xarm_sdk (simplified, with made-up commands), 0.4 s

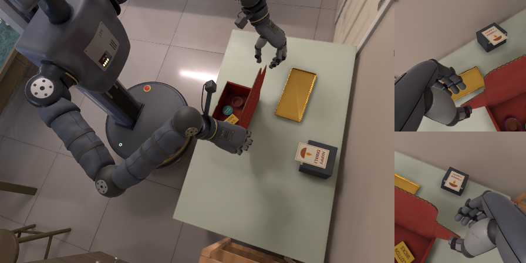R 629 -128 215, -6 29 -95, 100 -3 -7, 28, tips 15 25 124, 21 68 126, 4 68 125, -12 69 122, -28 71 109. L 643 139 213, -9 -29 -95, -99 7 7, 28, tips 15 -25 125, 21 -68 125, 4 -69 126, -12 -69 122, -28 -71 109. Base. Camera 737 -380 989, -27 26 -93, 92 36 -16
right.set_servo_cartesian([628.6, -128.4, 214.5, -175.7, -16.9, 86.8])
right.set_gripper_position(247)
right.move_thumb(14.9, 25.5, 124.4)
right.move_index(21.0, 68.4, 125.5)
right.move_middle(4.1, 68.3, 125.4)
right.move_ring(-12.4, 68.6, 121.8)
right.move_little(-27.7, 71.1, 109.4)
left.set_servo_cartesian([643.4, 139.0, 213.2, 175.7, -17.1, -93.0])
left.set_gripper_position(251)
left.move_thumb(14.9, -25.1, 124.6)
left.move_index(21.2, -68.1, 125.2)
left.move_middle(3.9, -68.7, 125.6)
left.move_ring(-12.2, -68.9, 121.7)
left.move_little(-27.7, -71.2, 109.2)
base.move(0.0, 0.0, 0.0)

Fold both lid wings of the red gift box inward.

right.set_servo_cartesian([629.5, -125.4, 199.2, -175.7, -17.0, 86.9])
right.set_gripper_position(248)
right.move_thumb(15.0, 25.1, 124.5)
right.move_index(20.9, 67.7, 125.7)
right.move_middle(4.1, 68.2, 125.5)
right.move_ring(-12.5, 68.5, 121.8)
right.move_little(-27.5, 71.3, 109.4)
left.set_servo_cartesian([642.4, 133.4, 199.3, 175.9, -16.6, -93.0])
left.move_thumb(15.1, -25.7, 123.9)
left.move_index(21.2, -68.1, 125.5)
left.move_middle(4.0, -68.2, 125.9)
left.move_ring(-12.3, -69.3, 121.7)
left.move_little(-27.5, -71.0, 109.1)
base.move(0.1, 0.0, 0.0)
